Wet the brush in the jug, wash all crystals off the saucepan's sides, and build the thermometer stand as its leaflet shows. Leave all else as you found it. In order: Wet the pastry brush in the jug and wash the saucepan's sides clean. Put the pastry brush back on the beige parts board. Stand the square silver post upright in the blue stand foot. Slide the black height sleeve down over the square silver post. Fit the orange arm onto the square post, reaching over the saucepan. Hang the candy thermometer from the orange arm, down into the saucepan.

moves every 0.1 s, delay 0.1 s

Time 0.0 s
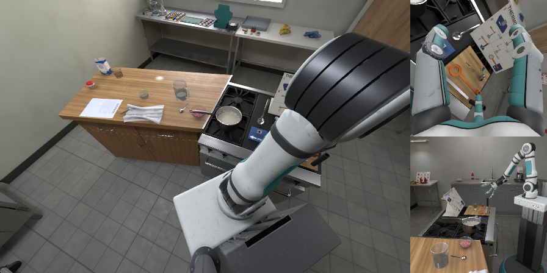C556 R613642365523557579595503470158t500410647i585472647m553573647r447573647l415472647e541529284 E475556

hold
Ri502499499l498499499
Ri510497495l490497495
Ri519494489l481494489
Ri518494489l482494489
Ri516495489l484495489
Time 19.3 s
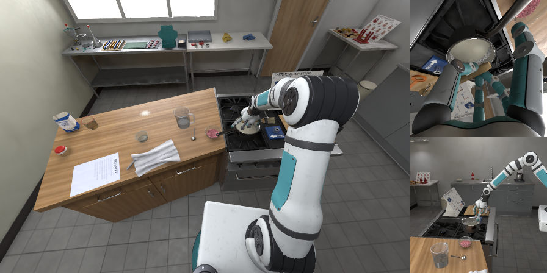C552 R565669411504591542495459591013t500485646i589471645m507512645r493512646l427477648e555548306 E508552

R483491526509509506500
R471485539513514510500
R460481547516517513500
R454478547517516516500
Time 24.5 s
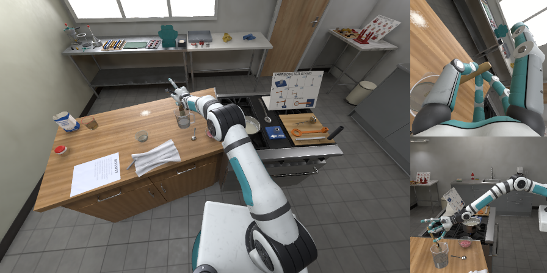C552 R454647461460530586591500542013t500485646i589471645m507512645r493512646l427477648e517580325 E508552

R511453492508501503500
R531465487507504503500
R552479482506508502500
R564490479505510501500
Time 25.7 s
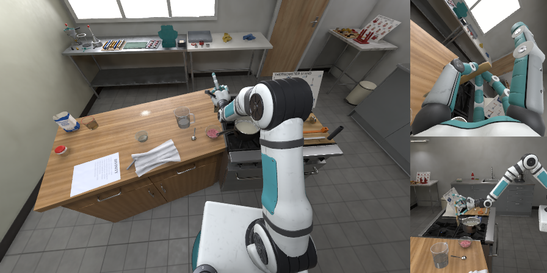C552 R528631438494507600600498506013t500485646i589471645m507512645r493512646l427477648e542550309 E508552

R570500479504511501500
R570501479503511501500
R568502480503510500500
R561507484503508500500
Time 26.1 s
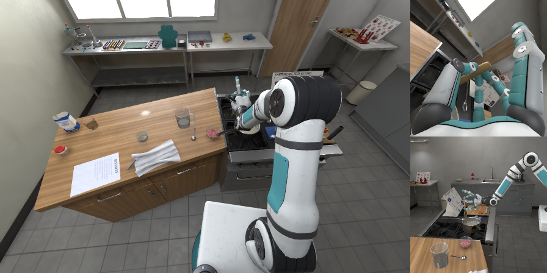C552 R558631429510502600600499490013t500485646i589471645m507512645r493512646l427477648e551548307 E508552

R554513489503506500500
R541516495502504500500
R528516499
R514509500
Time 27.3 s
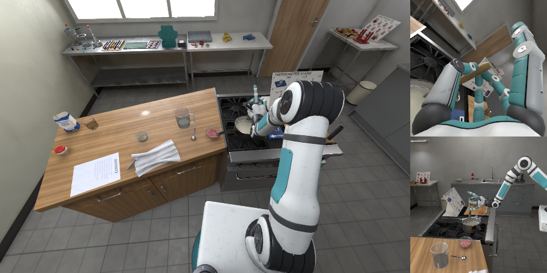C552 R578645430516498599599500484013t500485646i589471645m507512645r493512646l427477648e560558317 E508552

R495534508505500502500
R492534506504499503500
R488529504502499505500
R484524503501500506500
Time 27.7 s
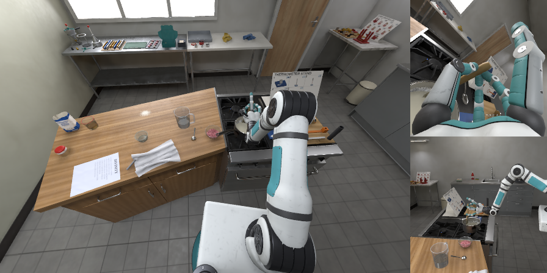C552 R574660433515493599599506485013t500485646i589471645m507512645r493512646l427477648e559572327 E508552

R480517500499500505500
R478511495497500505500
R482504488496500504500
R487500483495500502500
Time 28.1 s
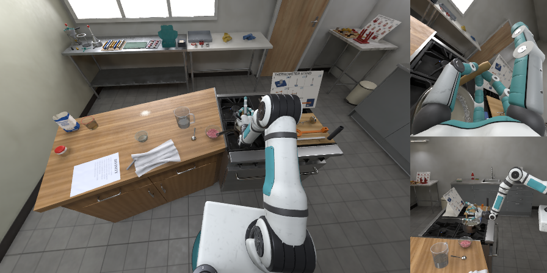C552 R565666431516498599598513485013t500485646i589471645m508512645r493513645l427477648e554573328 E508552

R494498479495499501500
R500498477495499500500
R505498477495500499500
R508498477495500499500
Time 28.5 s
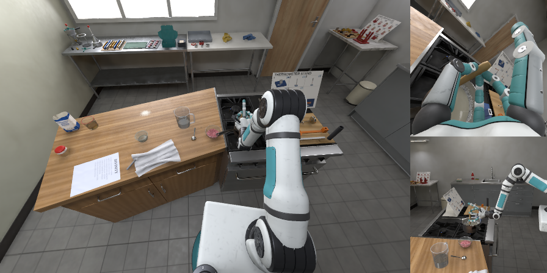C552 R564666422515506599598511484013t500485646i589471645m508512645r494512645l427477648e553567324 E508552

R511498478495499498500
R513497479496499496500
R517497481497500495500
R519498483497500495500
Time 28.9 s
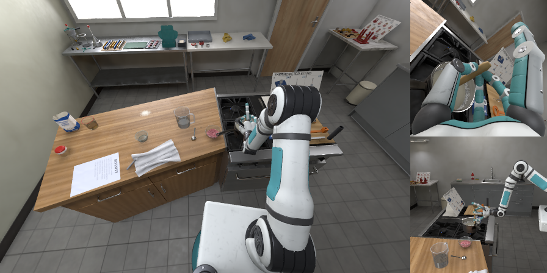C552 R569665413515511598599505485013t500485646i589471645m508512645r494512645l427477648e557561320 E508552

R522499488498500495500
R525499494499500495500
R525499501500500495500
R524500507501500494500
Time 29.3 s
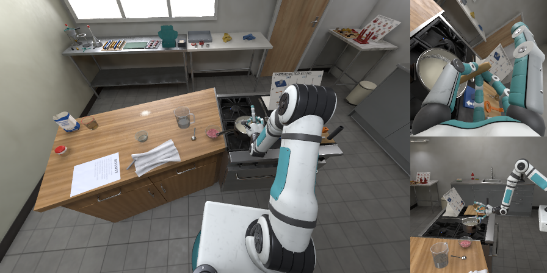C552 R579665411516512598599497485013t500485646i589471645m507512645r492512646l427477648e563561319 E508552

R522500511502500494500
R519500514502499495500
R516500515503499496500
R514500516504500496500
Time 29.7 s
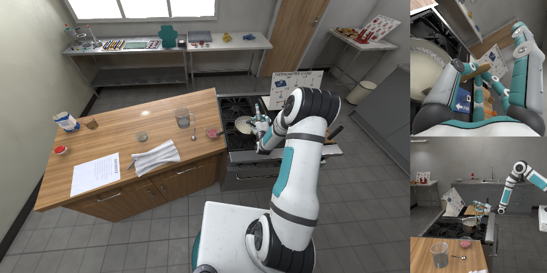C552 R587666417515507599598490485013t500485646i589471645m506513645r492511646l427477648e569566321 E508552

R511500518505500497500
R508500519505500498500
R505500520505500499500
R502500521506500500500
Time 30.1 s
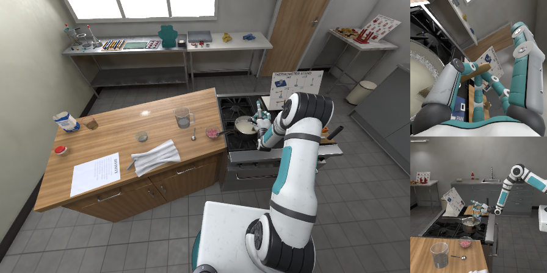C552 R591666426515499599598488485013t500485646i589471645m506513645r491511645l427477648e571573325 E508552

R498500521506500501500
R495499521505500502500
R492499520505499502500
R489499519504499503500
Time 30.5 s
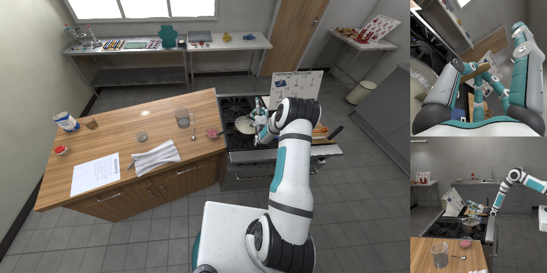C552 R589666436515492599598492484013t500485646i589471645m506513645r491511645l427477648e569580330 E508552

R485499519504500504500
R481498517503500505500
R478499510502500506500
R476498504502500506500
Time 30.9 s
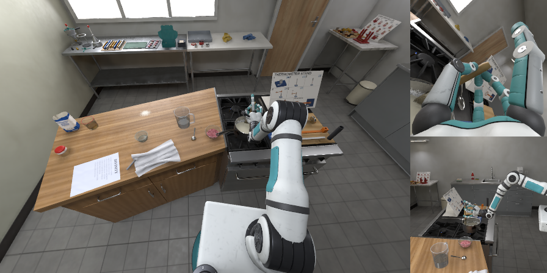C552 R581666443516489598599500484013t500485646i589471645m507512645r492512645l427477648e563584332 E508552

R475499497501499505500
R475499490500499505500
R479498485499500506500
R481498483498500506500
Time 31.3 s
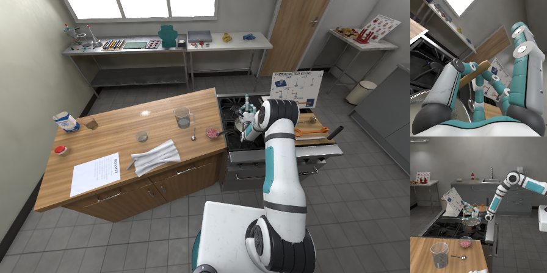C552 R570666440516491598599508485013t500485646i589471645m508512645r494512645l427477648e557581332 E508552

R485498481497500505500
R488499479496500504500
R491498478495499503500
R494498477495499502500
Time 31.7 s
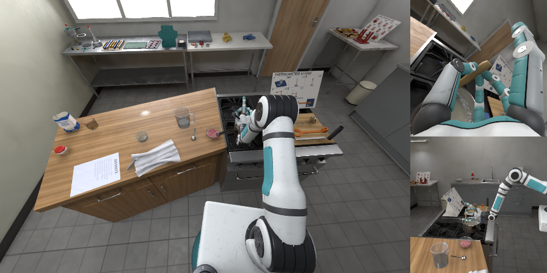C552 R564666432516498599598513485013t500485646i589471645m509511645r494512645l427477648e553574329 E508552

R501498477495500501500
R507498479495500500500
R507498487
hold
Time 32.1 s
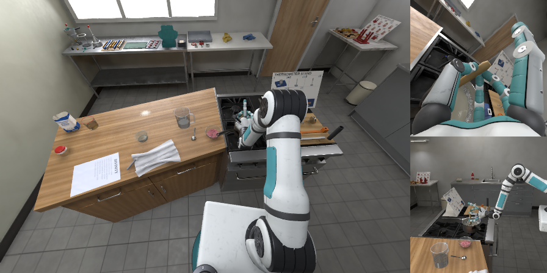C552 R565666424515504599598512484013t500485646i589471645m508512645r494512645l427477648e554568325 E508552

hold
hold
hold
R511495501
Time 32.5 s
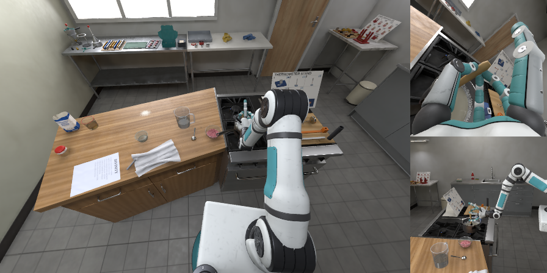C552 R565666424515504599598512484013t500485646i589471645m508512645r494512645l427477648e554568325 E508552

R520488503
R522472503
R518457503500499500500
R513448503
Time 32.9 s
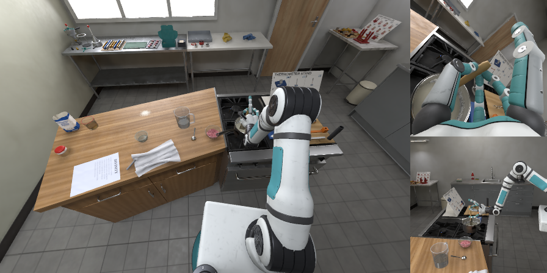C552 R573655426515504599598512485013t500485646i589471645m508512645r494512645l427477648e558560319 E508552

R505447505499499500500
R481456511499495499500
R455469517498491498500
R439481522497490498500
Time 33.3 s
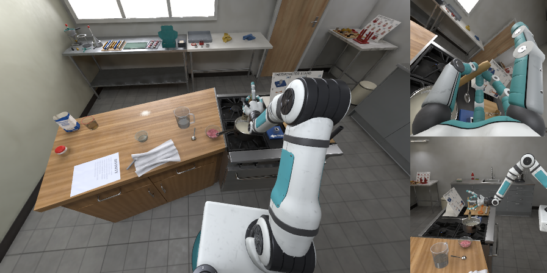C552 R564636431507506600599510492013t500485646i589471645m508512645r494512645l427477648e555550309 E508552

R432488522498489497500
R431491521498488497500
R432491521497488498500
R432491521497489498500
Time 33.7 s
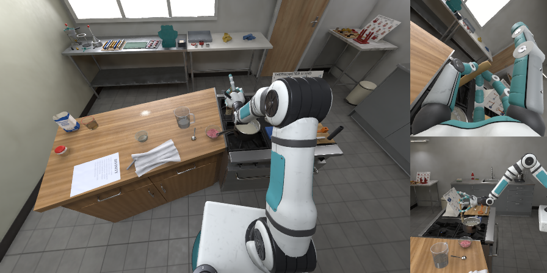C552 R534632442491511599599506508013t500485646i589471645m508512645r494512645l427477648e545551310 E508552

R431491521497489497500
R431491521498488497500
R432491522498488498500
R432491522497488498500
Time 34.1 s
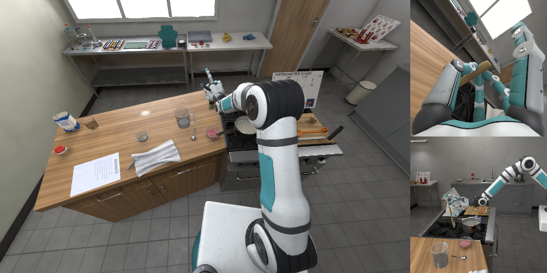C552 R502629452475515596597503525013t500485646i589471645m508512645r494512645l427477648e536556314 E508552

R432492521497488497500
R435495518498490498500
R440500514498491498500
R447508507499494499500
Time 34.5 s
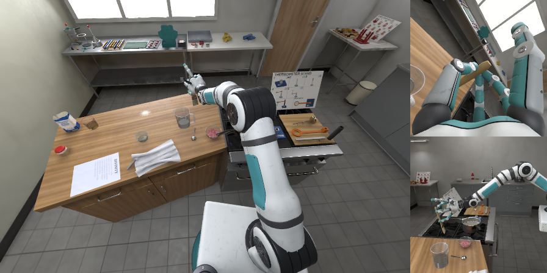C552 R472628460461520590592501539013t500485646i589471645m508512645r494512645l427477648e527565319 E508552

R455515501499497500500
R464517497500498500500
R474514496
R488508496
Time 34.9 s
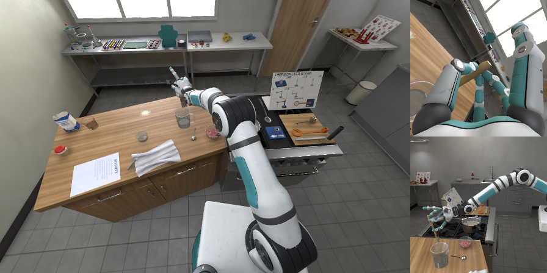C552 R456635461459521589591500542013t500485646i589471645m508512645r494512645l427477648e519574322 E508552

R497501497500500500500
R502499498
hold
hold
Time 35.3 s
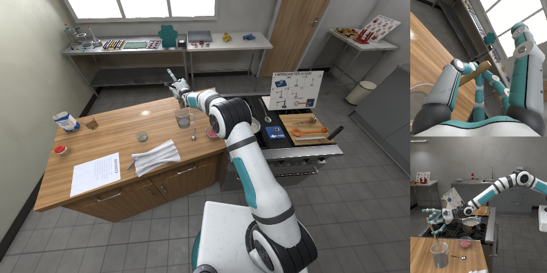C552 R454635460459521589591500542013t500485646i589471645m508512645r494512645l427477648e518575322 E508552

hold
R500512500497500499500
R500526502495500498500
R499534503494500497500
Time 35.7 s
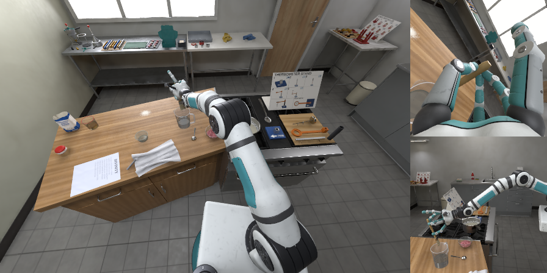C552 R454642461459525588591501542013t500485646i589471645m508512645r494512645l427477648e518578324 E508552

R500534503493500497500
R500534502493500497500
R500534502493500497500
R499535502493500496500
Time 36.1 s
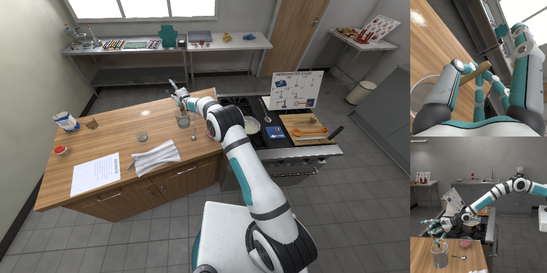C552 R454658463461537584591501542013t500485646i589471645m508512645r494512645l427477648e516587327 E508552

R499534502494500496500
R499531501494500497500
R500526501495500498500
R501514500497500499500
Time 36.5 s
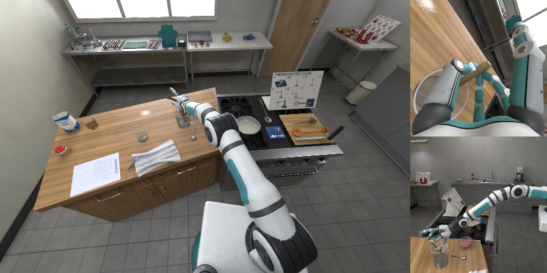C552 R453673464463546581591500542013t500485646i589471645m508512645r494512645l427477648e515598330 E508552

hold
hold
hold
hold
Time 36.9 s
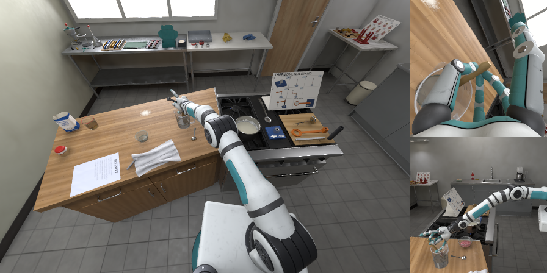C552 R453674464463547580591500542013t500485646i589471645m508512645r494512645l427477648e515599330 E508552

hold
R502498499
hold
hold
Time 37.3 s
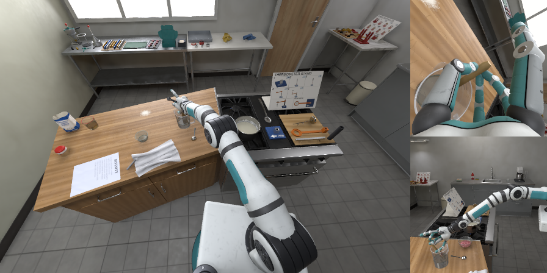C552 R453674464463547580591500542013t500485646i589471645m508512645r494512645l427477648e515599330 E508552

hold
R502483497503500501500
R502467495505500502500
R503456494507500503500
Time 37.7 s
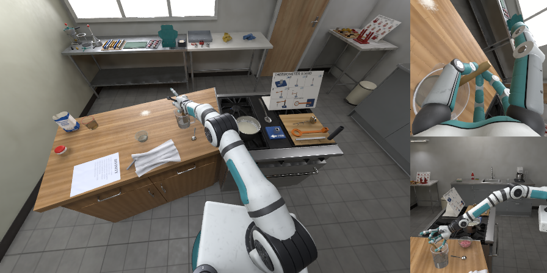C552 R453667463462543582591500542013t500485646i589471645m508512645r494512645l427477648e515593329 E508552

R503453494508500504500
R504451494508500504500
R504451494508500504500
R505451494508500504500
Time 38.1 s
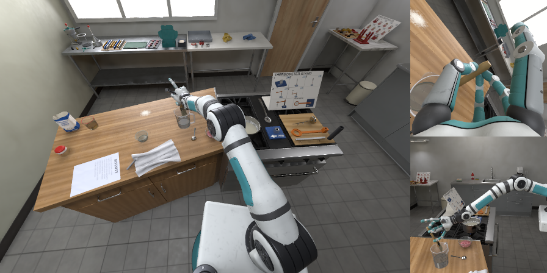C552 R454646461460531586591500542013t500485646i589471645m508512645r494512645l427477648e517580324 E508552

R511454492508501503500
R531465487508504503500
R551478481507508502500
R563490479505510501500
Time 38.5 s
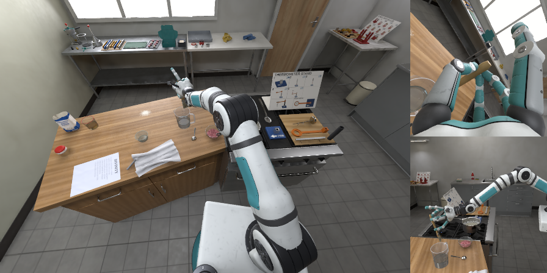C552 R467631456465519592593499536013t500485646i589471645m508512645r494512645l427477648e523566318 E508552

R568497478504510501500
R570501478504510501500
R570501478504511500500
R570500478503511500500
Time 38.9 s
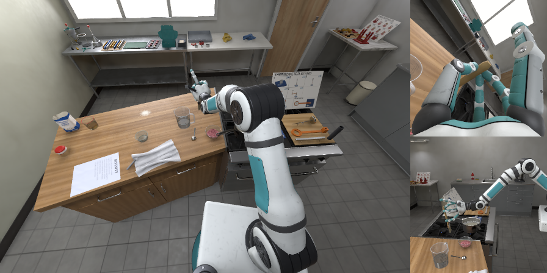C552 R497630447479513597598498522013t500485646i589471645m508512645r494512645l427477648e532555312 E508552

R570500478504511501500
R570500479504511501500
R570501479504511500500
R570501478504511500500
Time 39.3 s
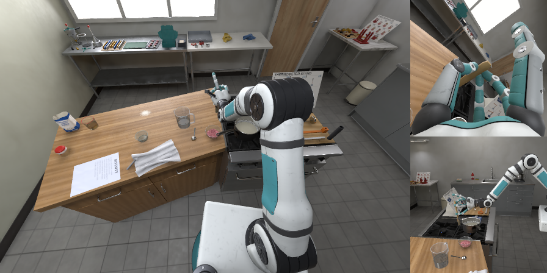C552 R527630438494507600600498506013t500485646i589471645m508512645r494512645l427477648e542550308 E508552

R570501478504511501500
R570501479504511501500
R568501481503510501500
R562506485503508500500
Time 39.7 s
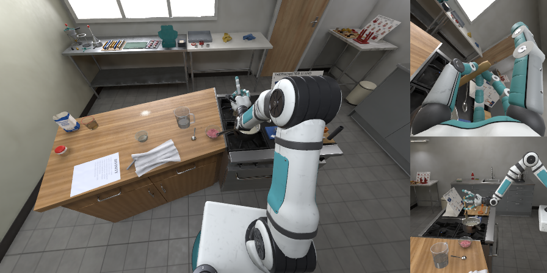C552 R558631429509502600600500491013t500485646i589471645m508512645r494512645l427477648e551548306 E508552

R554513489502506500500
R540517495501504500500
R528515499
R514508500
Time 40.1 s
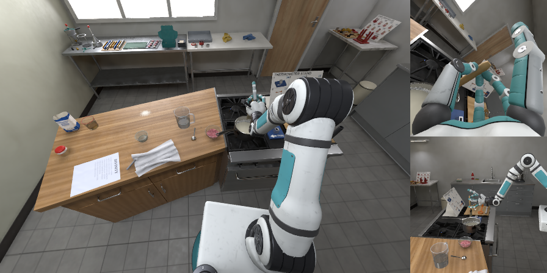C552 R576638427515500599599500485013t500485646i589471645m508512645r494512645l427477648e559552311 E508552

R504502499
hold
hold
R501499499
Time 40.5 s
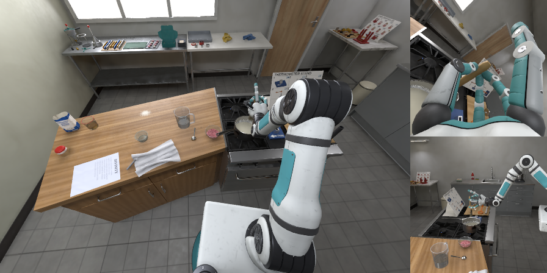C552 R577638427515500599599500485013t500485646i589471645m508512645r494512645l427477648e559552311 E508552

hold
R501500499
hold
hold
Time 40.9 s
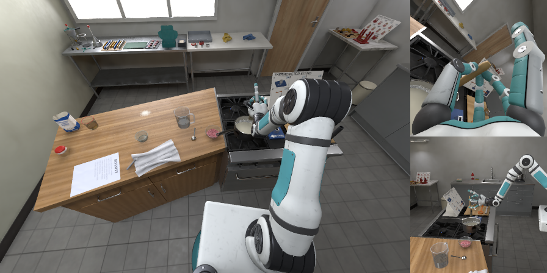C552 R577639427516500599599500484013t500485646i589471645m508512645r494512645l427477648e559552311 E508552

hold
R502506498
R503515497500500498500
R505524498500500497500
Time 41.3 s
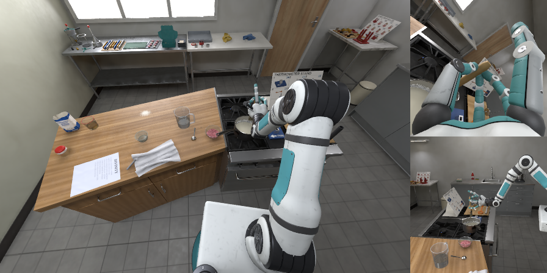C552 R578642427516500599599498484013t500485646i589471645m508512645r494512645l427477648e560555313 E508552

R508530500501500496500
R510534504503499496500
R511534508504499497500
R511530513505500498500
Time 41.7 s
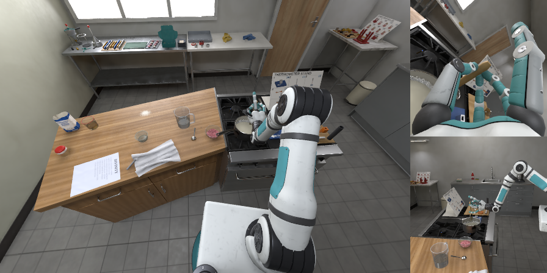C552 R581656429515495599599494485013t500485646i589471645m508512645r494512645l427477648e564567324 E508552

R509525518505500499500
R504518524505500502500
R499511527504500504500
R489505523503500505500
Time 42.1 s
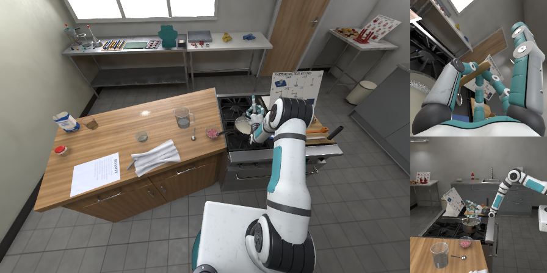C552 R583665440515489598599497485013t500485646i589471645m508512645r494512645l427477648e565582331 E508552

R481500516502500505500
R476499505501499505500
R476499494500499506500
R478498487499500506500
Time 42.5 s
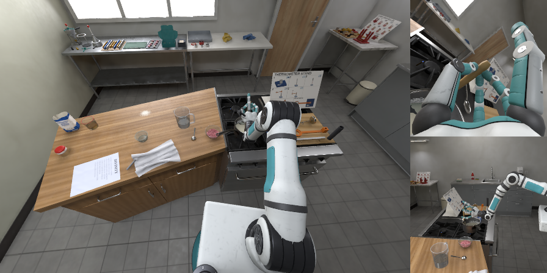C552 R574666443515488598599505485013t500485646i589471645m509511645r494512645l427477648e559583333 E508552

R480498484498500505500
R483499482497500505500
R486499480496499504500
R490499478496499503500
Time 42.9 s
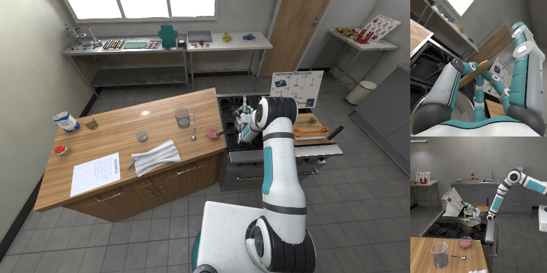C552 R566666435515494599598511485013t500485646i589471645m509511645r494512645l427477648e554577330 E508552

R492498478496500503500
R496497477495500502500
R500498476494500501500
R504498476495500500500
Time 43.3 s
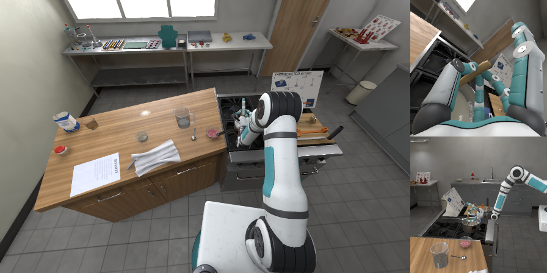C552 R563666426515502599598513485013t500485646i589471645m509511645r494512645l427477648e553569326 E508552

R506498477495499499500
R509498478495499497500
R512498479496500496500
R515498480496500496500
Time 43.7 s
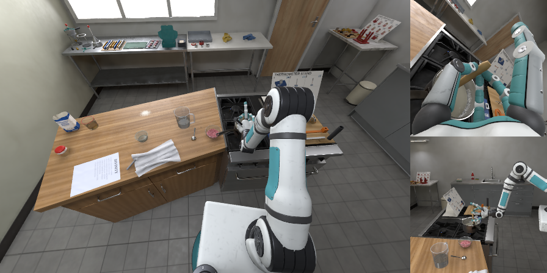C552 R566665416515509599598508485013t500485646i589471645m508511645r494512645l427477648e555563322 E508552

R518498482497500496500
R521498486498500495500
R524499490498499494500
R525499498499500495500
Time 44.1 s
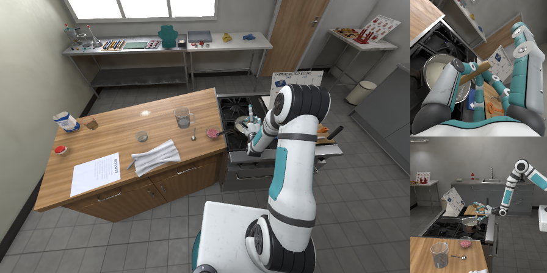C552 R575665411515512598599500485013t500485646i589471645m508512645r493512645l427477648e561561319 E508552

R525499505501500495500
R522500510502500494500
R520500512502500494500
R518500514503500495500
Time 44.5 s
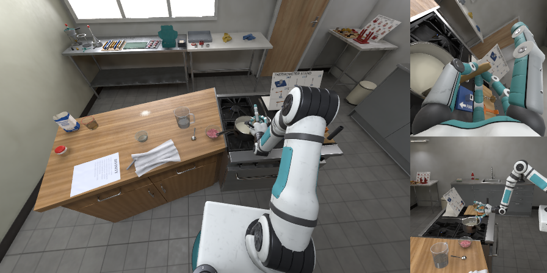C552 R585665415516508598599492485013t500485646i589471645m506512645r492511646l427477648e567564320 E508552

R515500515503500496500
R512500517504500497500
R510500519505499498500
R507500520505499498500
